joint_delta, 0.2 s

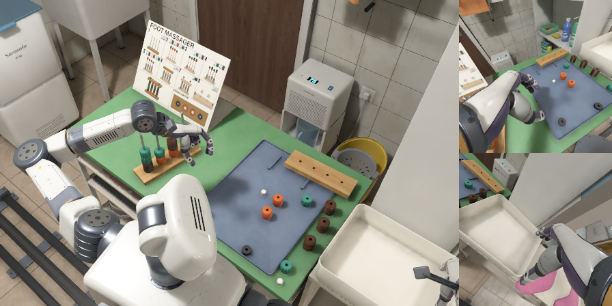R joints -33 70 76 117 86 -97 7, 354 -518 272, 0 0 -100, 100 0 0, 96, tips 15 -12 123, 21 106 124, 4 106 125, -13 107 122, -28 104 102. L joints 67 72 -55 122 94 -60 38, 472 195 214, -15 -45 -88, -95 33 0, 49, tips 15 -14 124, 24 -78 125, 6 -79 125, -10 -40 66, -21 -39 59. Torso joints 671. Base. Camera -203 -269 1186, 57 31 -76, 48 -88 0

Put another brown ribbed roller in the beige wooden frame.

R500500500500500501500500 L497416473531390502609501t500500500i500500500r500500500l500500500 B500500500
